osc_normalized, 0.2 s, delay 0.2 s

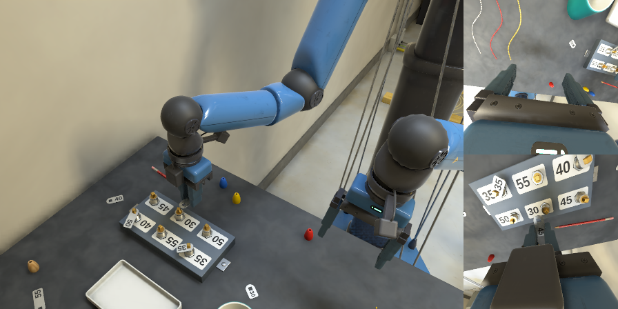R 470 -436 939, -3 0 -100, -30 -95 1, 18. L 518 -92 1027, 13 -17 -98, -12 -98 15, 94. Camera 968 -121 1602, -67 -29 -68, -40 92 0

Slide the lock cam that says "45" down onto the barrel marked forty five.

[-0.043, -0.213, -0.025, 0.005, 0.008, -0.098, 0.99, 0.000, -0.001, 0.000, 0.000, 0.000, 0.000, -1.00]
